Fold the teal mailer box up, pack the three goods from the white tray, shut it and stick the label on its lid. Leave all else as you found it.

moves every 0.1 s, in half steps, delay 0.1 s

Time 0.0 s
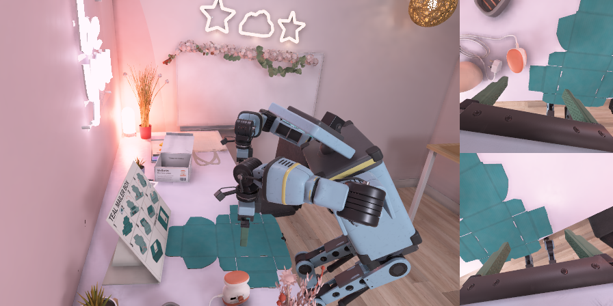C523 R523660556500600500505500600110e554617626 L522656450500600500505500600110e587599409

hold
R500496500 L500496500
R500486500e495506497 L500486500e503482503
R502470499e492504496 L500470500e506464506
R502460499e496492495 L500458500e507452508
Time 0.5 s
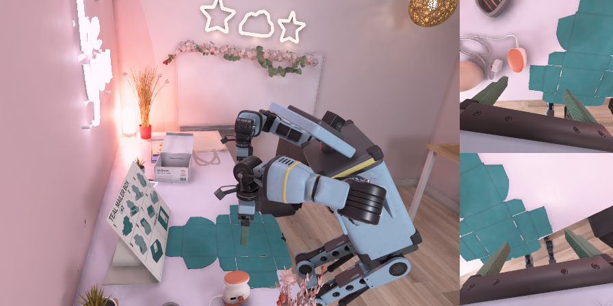C523 R523657556500600500505500600110e553617626 L522654449500600500505500600110e588598409

R500452500e498482494 L502452499e507450508
R500448500501500502500e500476494 L500448500501500502500e506450506
R500452500e500472494 L500450500e506452506
R500456500e503470495 L500456500e504454507
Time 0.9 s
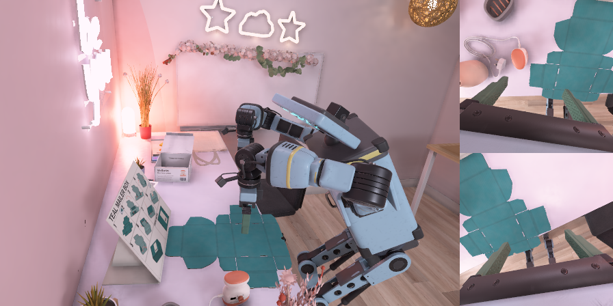C523 R524647556500600500505500600110e553614624 L522643449499600501505500600110e589587411

R500462500e503470495 L500462500e502458506
R500460500e503468495 L500460500e501458504
R500458500e503466497 L500458500e504454505
R500456500e505464496 L501458502e504454505
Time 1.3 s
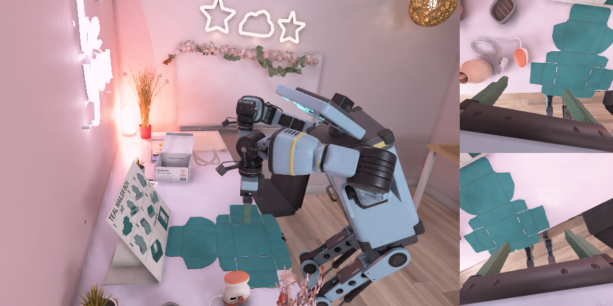C523 R524638556500600500505500600110e553607623 L522634449499600501505500600110e590577412

R500458500e505464496 L501458502e504454505
R500456500e505464496 L500456500e504452505
R500456500e507462496 L499456498e504450507
R500458500e507464496 L500458500e504452507
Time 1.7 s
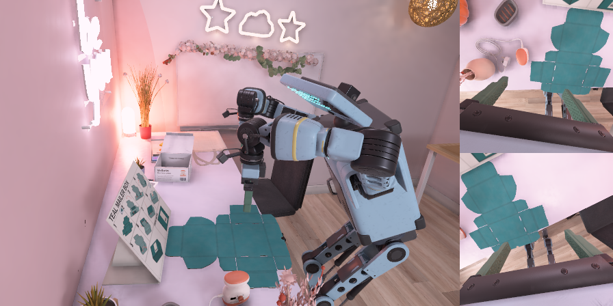C523 R524628556500600500505500600110e555599622 L522625450499600501505500600110e591567413

R500464500e507468496 L500464500e502456506
R500476500e509472495 L500474500e500458506
R498490501499500498500e508484498 L498488501499500498500e497468505
R498502501e501500496 L498500501
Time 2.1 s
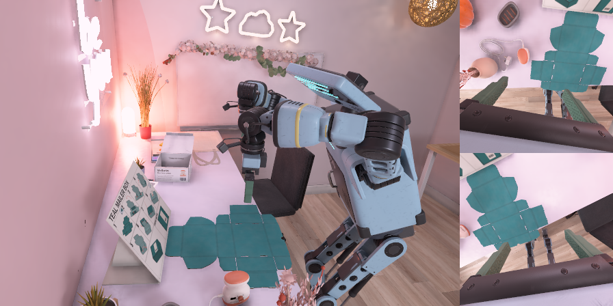C523 R524621556500600500505500600110e556592621 L522618450499600500505500600110e591557415

Re500502500
L499500498
hold
hold
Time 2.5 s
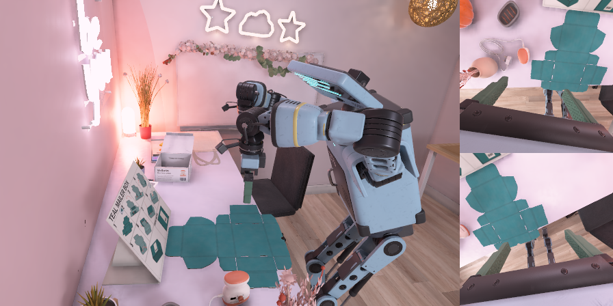C523 R523622556500600500505500600110e557592621 L522618450500600500505500600110e590556415

hold
R501498497
R504500492497502499500
R506502486492502496500
R510504480488502495500e502500506
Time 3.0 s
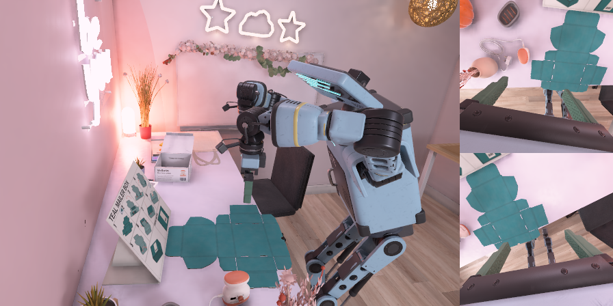C523 R524622556501600499505501600110e557592621 L522618450500600500505500600110e590556415

R515506474486502494500e502500506
R517504469483504493500e502502506
R521504462480506490500e502502506
R526504456477508486500e502502508
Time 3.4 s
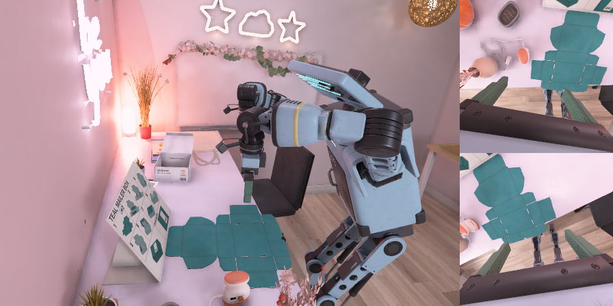C523 R527623550505599489508511599110e557592622 L522618450500600500505500600110e590556415

R529502453474510485500e503502510 L500500500
R532498450471512482500e504502511
R537492446470514478500e501508508
R541488443469516474500e501510508
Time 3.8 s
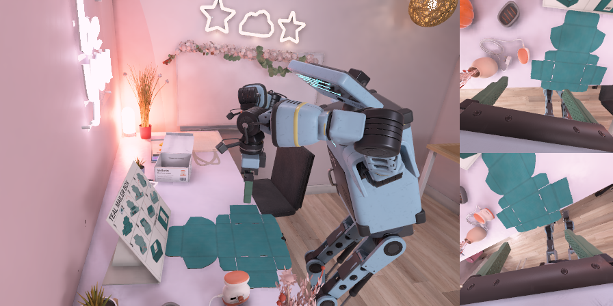C523 R533623540514594470517528595110e557593623 L522618449500600500505500600110e590555415

R542482440466518471500e504506511
R542472440464522467500e507500517
R542468440464524461500e504506513
R539462444465526457500e502512514
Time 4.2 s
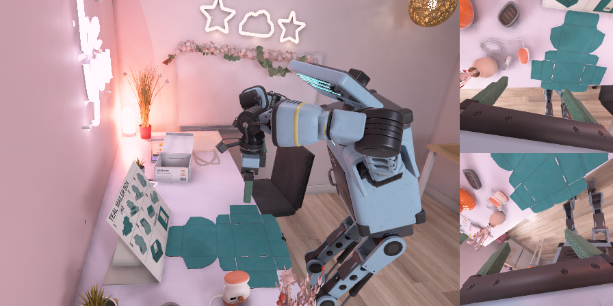C523 R542619527527579445537544582110e558594626 L522618450500600500505500600110e590555415

R533454445466530452500e505506515
R523446448468534447500e504508513
R513442454469536443500e507504517
R502446461470536438500e505512515
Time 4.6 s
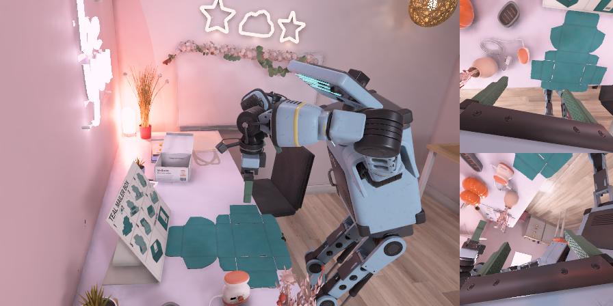C523 R549610515535552422569542559110e559595628 L522618450500600500505500600110e591556415

R490444468471540436500e507506517
R477452474476542432500e505510517
R467454483479542427500e508508518
R457468491479542421500e507512517
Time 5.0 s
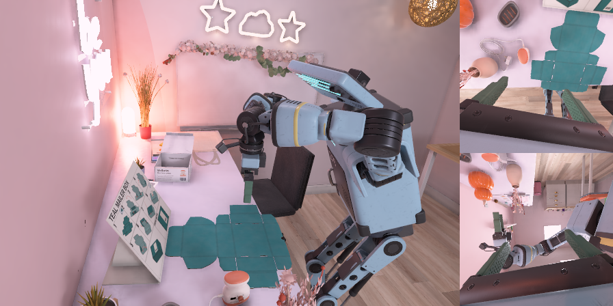C523 R547598508526519405595510528110e560596632 L522618450500600500505500600110e590556415

R442472497480546418500e507510517
R430492504483546415500e504514513
R424508512485546414500
R423524521490548415500
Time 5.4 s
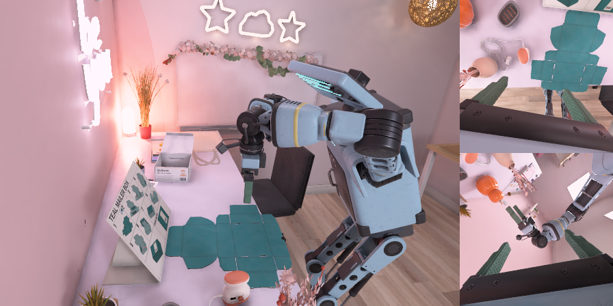C523 R535593507497498400588453498110e561598635 L522618450500600500505500600110e590556415

R428548530494548416500
R434566538497548417500e506510513
R445584545499548418500e506514513
R457598549502548420500
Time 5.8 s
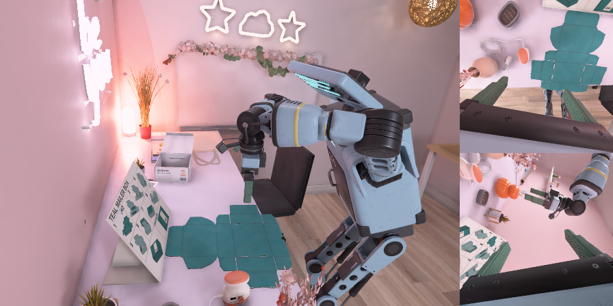C523 R520602513462506408538410479110e563599638 L522618449500600500505500600110e590556415

R473602555505548423500
R490610560510546425500
R506612565513546429500e507502508
R522610569516544432500e505506509
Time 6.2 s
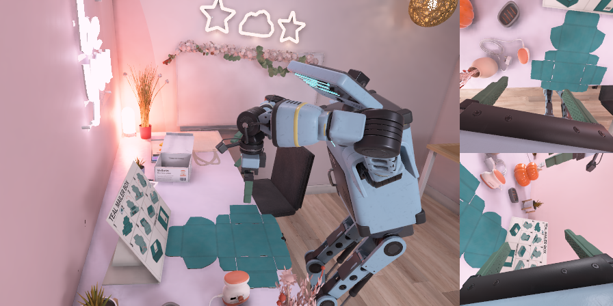C523 R514625525444537426474407473110e564601640 L522618449500600500505500600110e590556415

R537604568520540437500e504504507
R547598569521538441500
R555580568522536445500
R562576568523534448500
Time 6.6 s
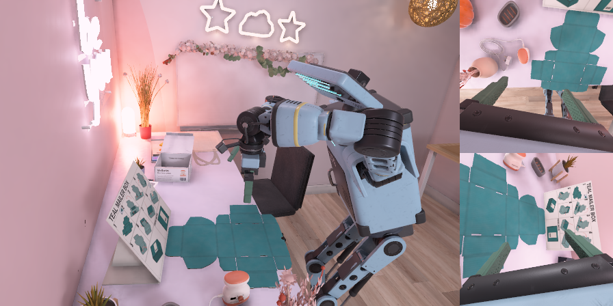C523 R521647540451571450427435479110e566602642 L522618450500600500505500600110e591555415

R565562565523530455500
R566552561525526459500
R564540557524522463500
R561532552521520468500e504506505
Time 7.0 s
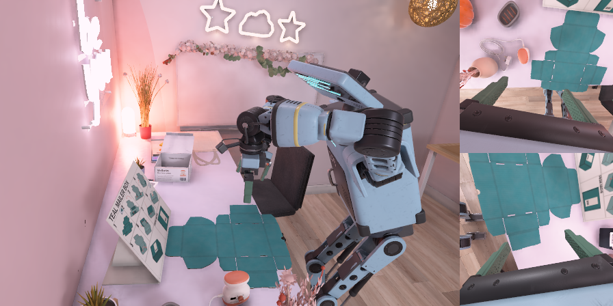C523 R535662554471592474406468490110e567602644 L522618450500600500505500600110e590556415

R555524547521516472500e503508503
R549518541519514475500
R540512533517510480500
R534510527513508483500
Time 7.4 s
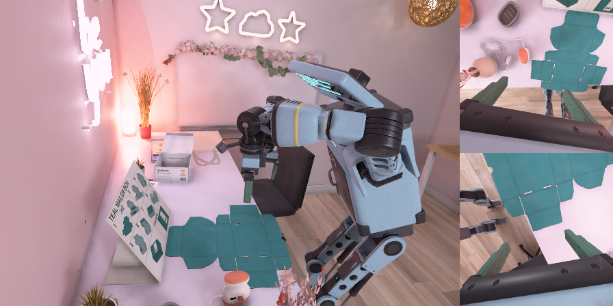C523 R548667565490599491401490500110e568603645 L522618450500600500505500600110e590555415

R526506521511506488500
R518502515508504491500
R511500509
R503500503502502499500
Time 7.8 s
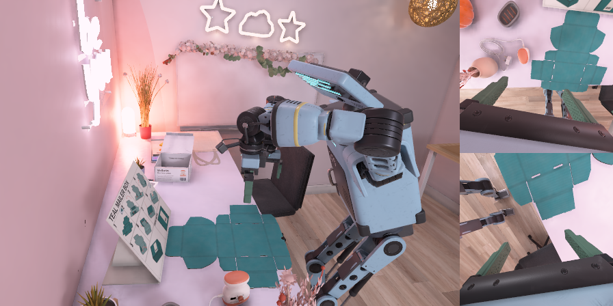C523 R554668570499600499400499504110e568603645 L522618450500600500505500600110e590555415

hold
hold
hold
R500500500
L501500497
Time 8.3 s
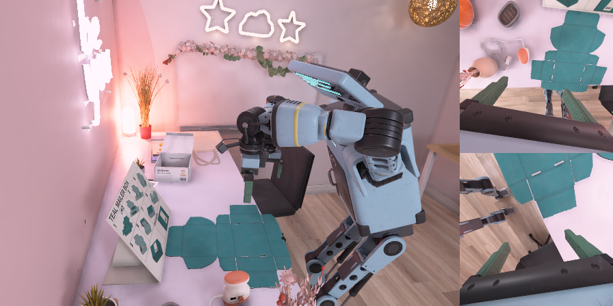C523 R554668570500600500400500505110e568603645 L522618449500600500505500600110e590555415

L503498491502498499500
L507498483503496501500
L510496478503496501500
L512496473504496501500e524504484
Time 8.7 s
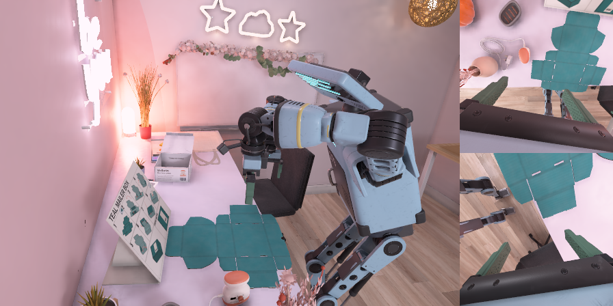C523 R554668570500600500400500505110e568603645 L523618447499600501503499600110e592556414

L515496468507494502500e529506480
L518498465507494502500e534510474
L521498462507494502500e537514471
L523502461509494503500e538518469
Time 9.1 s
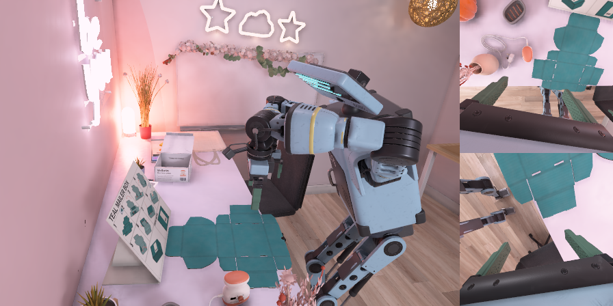C523 R554668570500600500400500505110e568603645 L526617440498600506500494600110e598558409

L525504460513494502500e542524466
L528506464513494502500e543530465
L531514467515494501500e543538465
L531518471518496503500e543544465
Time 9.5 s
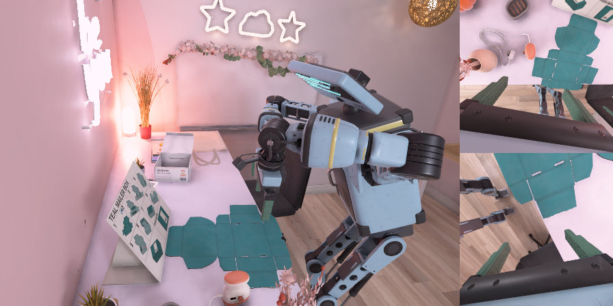C523 R554669570500600500400500505110e568603645 L532618432495599516495484599110e607563402

L531522478520498502500e542550466
L529528486521500502500e538556467
L527532498524502503500e532564469
L524534509526506502500e527570472
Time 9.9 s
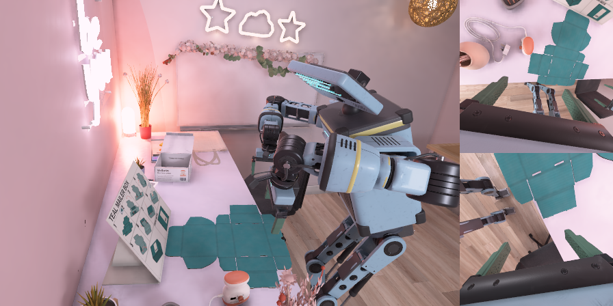C523 R554668570500600500400500505110e568603645 L538623428493595531494469595110e616574394

L521536520526508502500e518576477
L515538533527512504500e509578482
L510536545527516504500e502580487
Re500502500 L509534554525518505500e489580493
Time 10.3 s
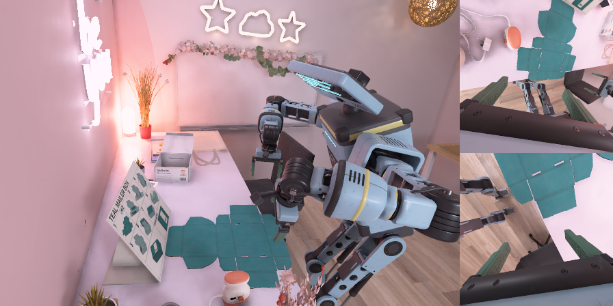C523 R554668570500600500400500505110e568603645 L542631434493587550503450587110e620590389

L506532563523522505500
L502530571519526507500e468576504
L499532574515528508500e461568508
L495526577511530509500e450564516
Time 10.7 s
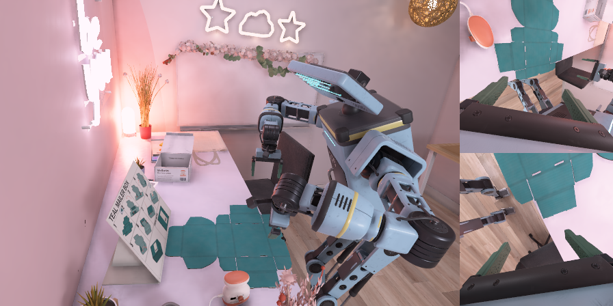C523 R554668570500600500400500505110e568603645 L543638448500578563519438576110e616607388

L496524579507532510500e445554520
L497520581504534511500e440542523
L499520582502536512500e437534526
L498512580498536513500e436522529
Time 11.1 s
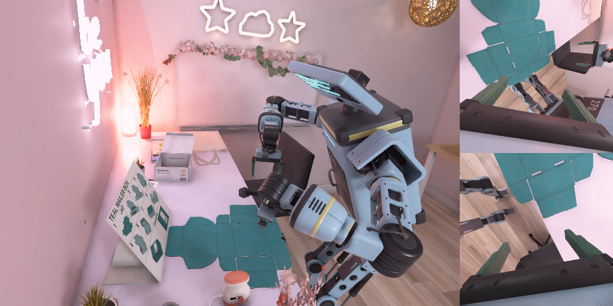C523 R554669570500600500400500505110e568604645 L542643465510575566542437565110e604619392

L500510580494538514500e429516535
L502508579493538517500e430506537
L504506577491538518500e431496539
L506504570487538519500e433488540
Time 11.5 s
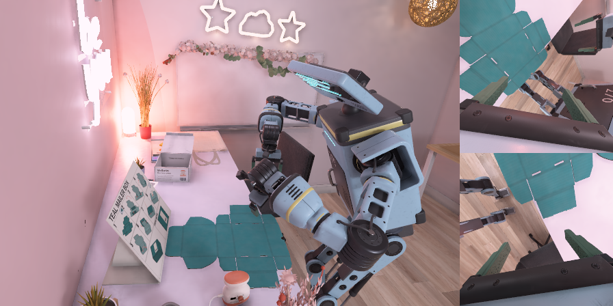C523 R554668570500600500400500505110e568603645 L543645482519579558566446552110e590623400

L508502565485536519500e436480542
L508500558485534519500e441474540
L508500552485534518500e444470541
L508500546483534518500e448464542
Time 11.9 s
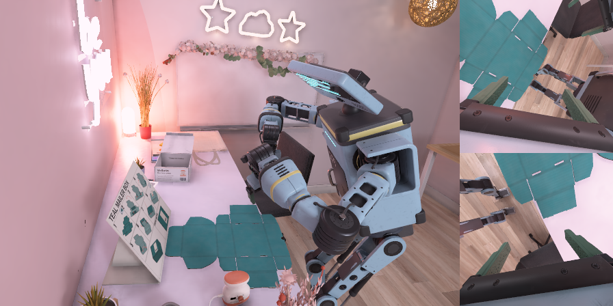C523 R554669570500600500400500505110e568603645 L545646496521588543585462537110e575619409

L508500539481532519500e454460540
L506500532481528519500e460458538
L504502526483526518500e466460538
L503500522482524516500e471460534
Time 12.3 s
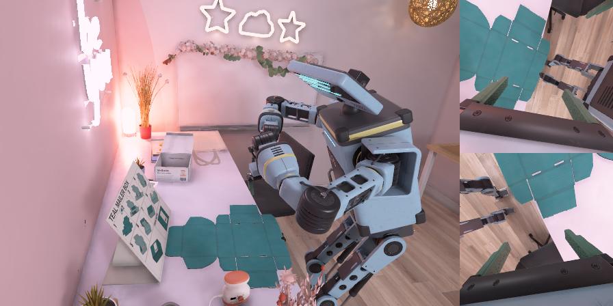C523 R554669570500600500400500505110e568603645 L546646504516595526596478520110e565611418

L501500516484522516500e476458531
L502500512483520514500e479460532
L501500508485518513500e483466531
L498498507487516513500e487468525
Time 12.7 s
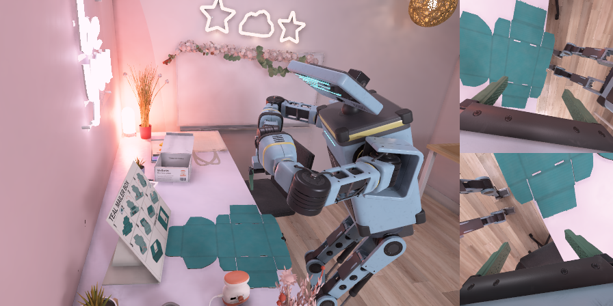C523 R554668570500600500400500505110e568603645 L547646507508599512599491506110e560602425

L499500504488512510500
L499498503488510508500e491476518
L498500501491508505500
L498500501493504504500
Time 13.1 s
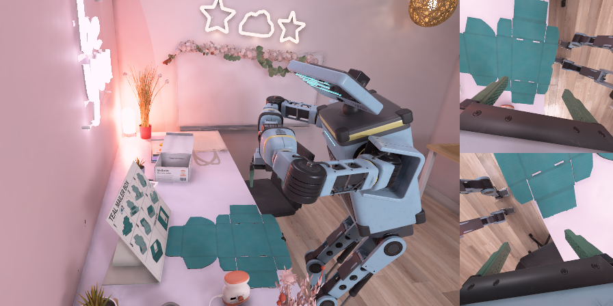C523 R554668570500600500400500505110e568603645 L546646508502600502600498497110e557596430

L498500501497502503500e498488507
L500500500499502503500
hold
hold
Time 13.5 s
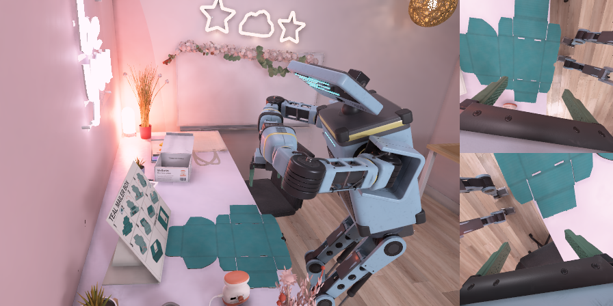C523 R554668570500600500400500505110e568603645 L546646508500600500600500495110e557594431

hold
B498503503
B493509510
B486517519
B480524526
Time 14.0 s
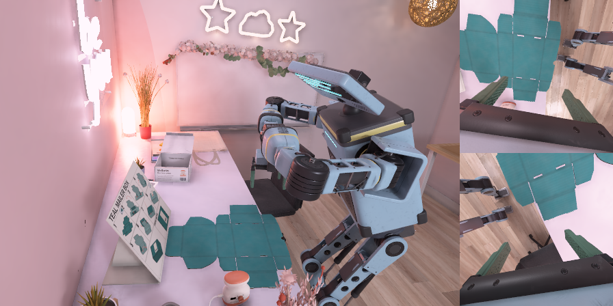C523 R555669567500600500400500503110e567603643 L548646504500600500600500497110e559594429

B477528530
B477527529
B481522524
L497500505 B488515517
